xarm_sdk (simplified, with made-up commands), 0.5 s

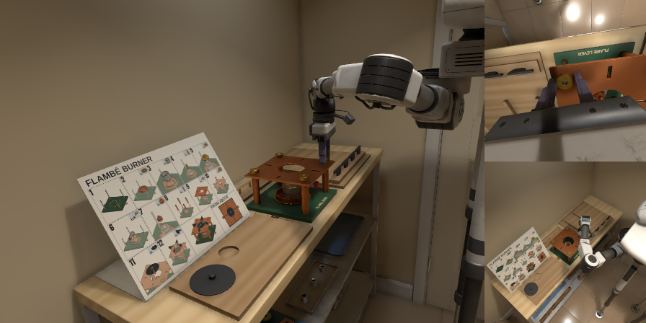R 547 56 137, 0 0 -100, -10 100 0, 36. Base. Camera 176 1033 482, 56 -77 -31, -82 -56 -10
arm.set_servo_cartesian([546.7, 56.1, 136.6, 179.9, 0.1, -174.4])
arm.set_gripper_position(279)
base.move(0.0, 0.0, 0.0)

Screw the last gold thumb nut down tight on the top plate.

arm.set_servo_cartesian([546.5, 56.3, 136.7, 180.0, 0.1, -107.8])
